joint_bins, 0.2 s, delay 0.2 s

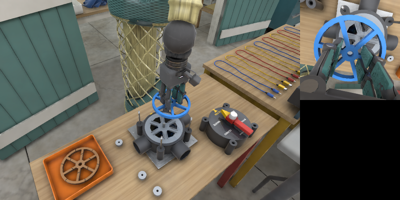R joints 138 15 -36 118 35 -24 -49, 520 -576 191, 0 0 -100, -34 -94 0, 37. Torso joints 711. Camera 749 -975 645, -45 55 -71, 77 63 0

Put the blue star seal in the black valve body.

121 137 133 124 126 136 124 72 128
